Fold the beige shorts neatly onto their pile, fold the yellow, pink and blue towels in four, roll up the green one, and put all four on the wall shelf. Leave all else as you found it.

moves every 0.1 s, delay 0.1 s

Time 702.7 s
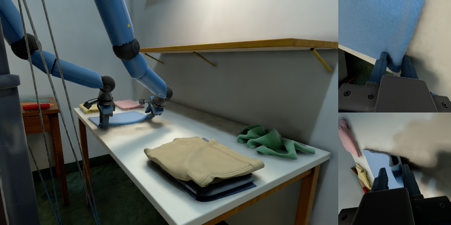C514 R471580550459564565534577446030e461491461 L418583515478591534549541423030e368491465

L501501498497500498500
L501502497496500498500
R500499498 L502502496496500497500
R501498497500500500503 L503502496496500497500
R503496495 L504502493495500497500
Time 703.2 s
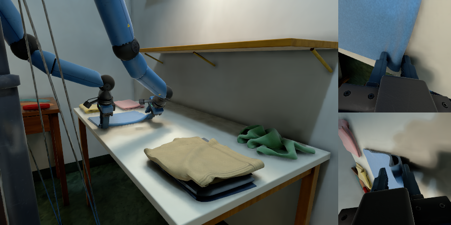C514 R471579550459564565534577446030e461491460 L419584514482594528550534420030e366491466

R504495493 L506501492495500497500
R505494491 L506500491496500497500
R506492491500500500505 L506500491496500497500
R505492491 L505501491495500497500
R505491493500500500506 L505501492495500497500
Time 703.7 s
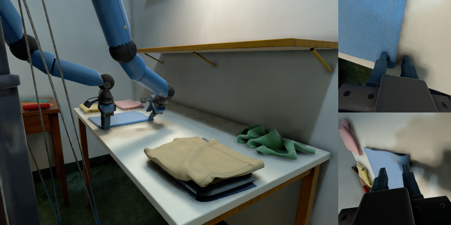C514 R474577546459564565534577446030e459493455 L422584510487597520552524418030e366491466

R503492495500499499500 L504500494496500497500
R502492497500497497500 L502499495496500497503
R500493497499492494500 L501494497497500497500
R498494497499487492505 L501488498498500498500
R496494496499486490500 L501482498498500498500
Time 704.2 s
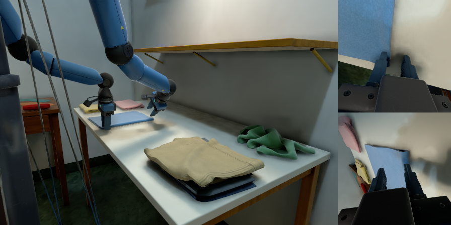C514 R475572543458567562541574447036e457495451 L424584507492599513553515416030e364492465

R495494495499486490500 L500479498498500498500
R494493494499485490500 L499479499
R493492495498485490504 L499481498499501499505
R491493494498486490500 L498484499499504499500
R491494492499486490500 L496486500499507500503
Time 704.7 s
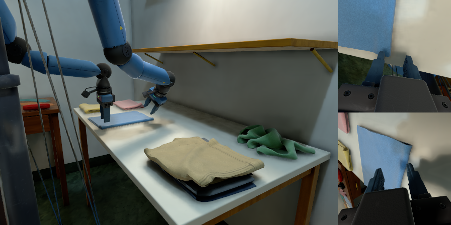C514 R472569540457576548567563461045e455495451 L424573506495599510553511416038e358494463

R490494491499486490500 L494487501499508500500
R488493491499486490505 L492487502499508500503
R487492491499485490500 L489487502500509500500
R486493490499485490500 L487488503500509500503
R485492490499486490500 L485488504499508500500
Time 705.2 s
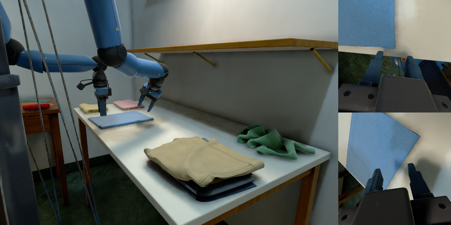C514 R466565536461585535586547481050e451496448 L420566506497600509540510409044e353496461

R484493489498486490504 L483489504499508500504
R484492489499486490500 L481489505500508501500
R483492488499485490500 L479489506500508501500
R482492488499485490500 L477489506500509500500
R481492488499486490505 L475490507500509500506
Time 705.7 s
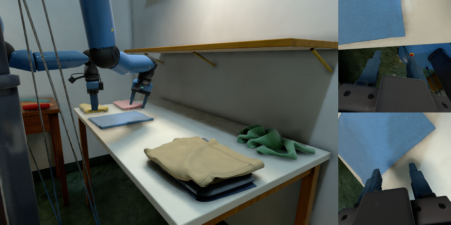C514 R458561530471593523596529505054e445498442 L410559509498600508525509403051e346497458

R480491488499486490500 L473491508499508501500
R479491487498486490500 L472491508499508500503
R478491487498486490500 L470492509500508500500
R477492487499485490504 L468493509500508501503
R476491487499485490500 L467493510500508501500
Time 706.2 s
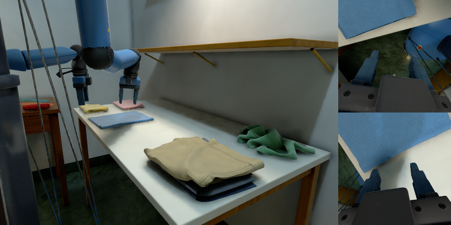C514 R446556523485598515595510530059e442498435 L395554514500600508509507401060e338498453

R476490487498486490500 L465494510500508500503
R475490487498486490500 L463495510500508500500
R476491487499487491500 L465496510500508501500
R485495492500492495500 L479498507500505501500
R496498498500497499503 L494499503
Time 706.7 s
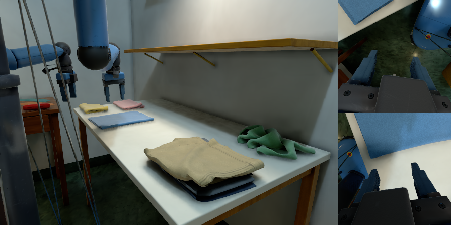C514 R433551516501599510583494555063e441498430 L376551519501600507493507401066e333498447

hold
L501500500
hold
hold
hold
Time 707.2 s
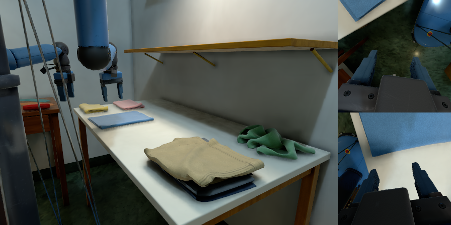C514 R432551515501599510582493557066e441498430 L374551520501600507491507401066e333498447

hold
hold
R500500500
hold
hold
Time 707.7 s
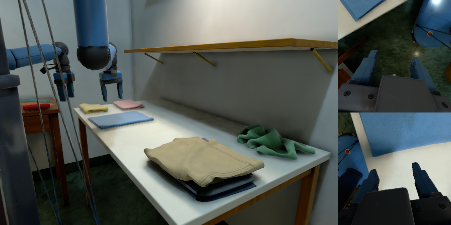C514 R432551515501599510582493557066e441498430 L374551520501600507492507401066e333498447

B503504494
B507510484
B513518473
B518524464
L498501503 B523530454
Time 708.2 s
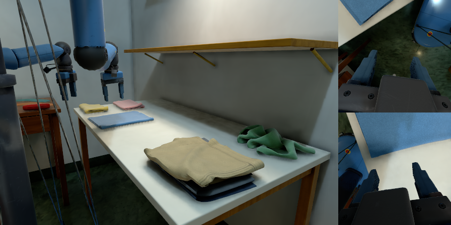C514 R433551517502599511585493552066e438498431 L376551525501600507486507401066e331498453

B527536445
B532541437
B535544431
B537545426
B539547423
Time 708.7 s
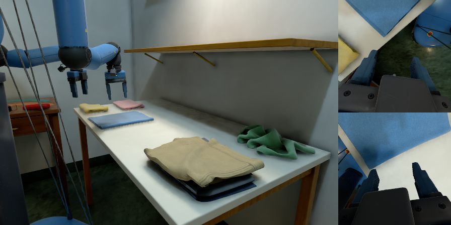C514 R437551525504599510595493531066e423498439 L383551546503600507463507407066e323498484

B540549422
B540549422
B538548424
B536546427
B534542432
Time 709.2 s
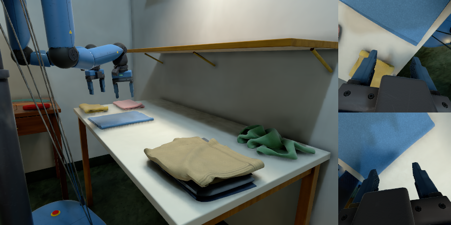C514 R443551532507599508600493505066e406498455 L397551566505600505440507420066e324498526

B531538439
B526534447
B521528456
B516522466
B511516476
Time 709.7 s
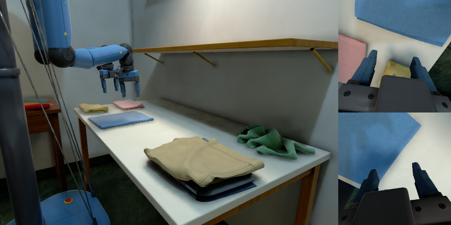C514 R451551537508599506598493482066e397498469 L414551581505600504423507436066e333498557

B506508487
hold
R500500498500500500500
hold
hold
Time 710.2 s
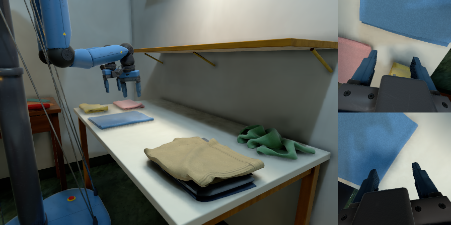C514 R452551536509599506597493478066e396498472 L417551582506600504421507439066e335498563

hold
hold
R498501500499496500500 L500501498
R497503498499492500500 L501503494
R496505497499489501500 L502505491500501501500
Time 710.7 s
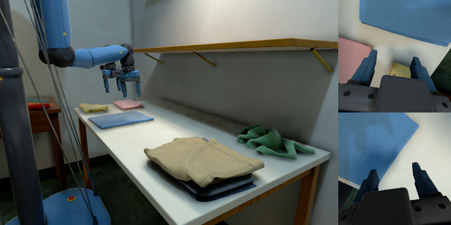C514 R452551537508600505598493483066e396498472 L417551582506600504421507439066e335498563

R496506497499487501500 L502506491
R496508497498486500500 L502508492499501500500
R496511498498485500500 L502511492499501500500
R495513498498484501500 L502513492499501501500
R495515497498483501500 L502515492
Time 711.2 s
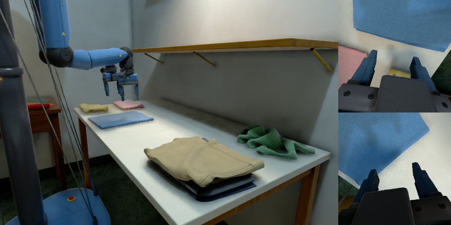C514 R449556535506600504599494509066e395498471 L418556577505600503420506440066e336498563

R496517497498482501500 L502516492
R497518498498482501500 L502517493499501501500
R498518499498483501500 L503519494
R499519499499484500500 L503519495499501500500
R499520499499487501500 L502520496499501501500
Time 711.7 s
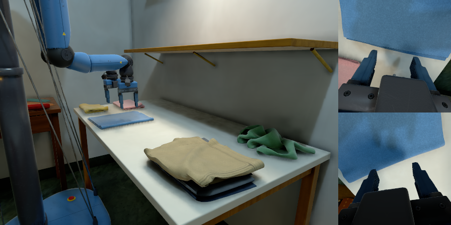C514 R448566534503600502591497541066e396498472 L419566573503600502419503441066e338498564

R498521499499491501500 L502521496
R499522500499493501500 L502522497499500501500
R499522499499494501500 L502521498499500501500
R500520499499495501500 L501520499
R500517500499495501500 L500517499499500501500
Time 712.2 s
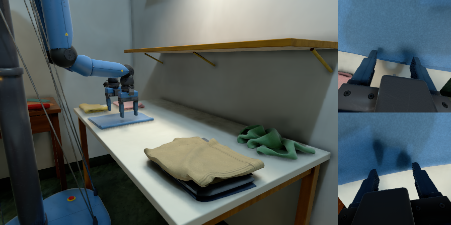C514 R447578534501600500583499555066e397498474 L420578571501600500419501442066e343498564

R500509500 L501510499
hold
R499500500
hold
hold
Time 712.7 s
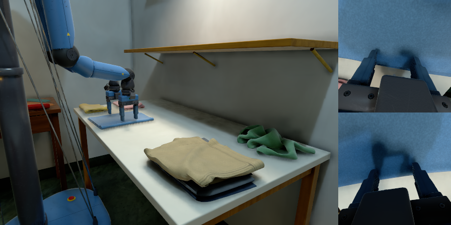C514 R447582534500600499581500558066e399498475 L421582571500600499419500442066e345498564

hold
hold
R500501500 L499502500
R500502499 L499503500
R500502499 L500503500
R500502500 L501503500
